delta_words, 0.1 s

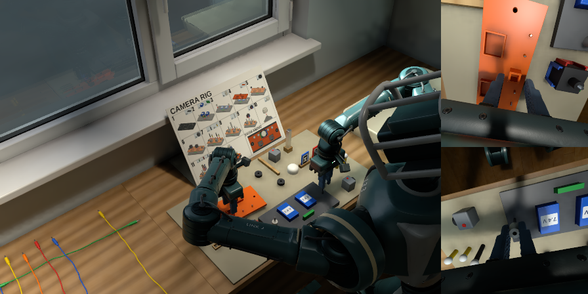R 281 1106 1082, 0 100 0, -79 0 -61, 16. L -29 1115 1003, 4 100 3, 51 1 -86, 36. Base. Camera 1188, -3 65 76, 100 5 0

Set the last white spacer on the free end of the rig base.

R down 5 close 7 L right 0 B500500500
